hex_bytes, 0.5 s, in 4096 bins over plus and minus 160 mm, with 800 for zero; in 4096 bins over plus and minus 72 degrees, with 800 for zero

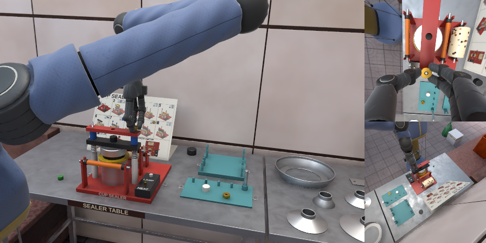R -165 398 1112, 0 100 0, 20 0 98, 14, tips 0 -20 176, 15 17 177, -15 17 177. Base. Camera 659, 1 32 95, 100 -4 0

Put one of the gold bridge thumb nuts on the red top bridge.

8008017D78017FF765DF78007278458008B18308008A982E800800800
